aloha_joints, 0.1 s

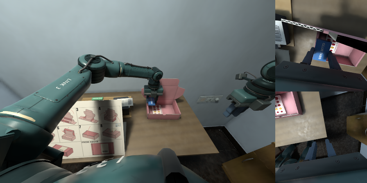R joints 90 61 -83 105 92 -97 24, 447 -296 243, 0 1 -100, 35 -94 0, 29. L joints 92 10 -112 65 102 -72 67, 546 51 114, -1 0 -100, 26 -97 0, 44. Torso joints 498. Base. Camera 110 23 570, 73 21 -65, 28 -96 0
[1.612, 0.178, -1.957, 1.133, 1.786, -1.252, 1.175, 0.40, 1.575, 1.060, -1.442, 1.827, 1.609, -1.693, 0.416, 0.26, 0.498, 0.000, 0.000, 0.000]

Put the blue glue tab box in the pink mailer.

[1.551, 0.031, -1.933, 0.943, 1.778, -1.266, 1.148, 0.37, 1.575, 1.060, -1.441, 1.827, 1.609, -1.693, 0.416, 0.26, 0.498, 0.000, 0.000, 0.000]
